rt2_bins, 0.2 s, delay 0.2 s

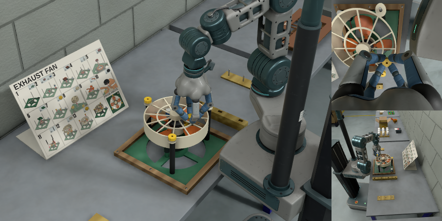R 269 195 1003, 0 1 -100, -83 56 1, 18, tips 0 -19 156, 19 0 156, 0 19 156, -18 0 156. Base. Camera -609 1089 2024, 58 -52 -63, -67 -74 0

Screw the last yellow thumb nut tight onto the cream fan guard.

0 137 101 129 129 128 189 250 128 128 128 128 128 128 128 128 128 128 128 128 128 128 128
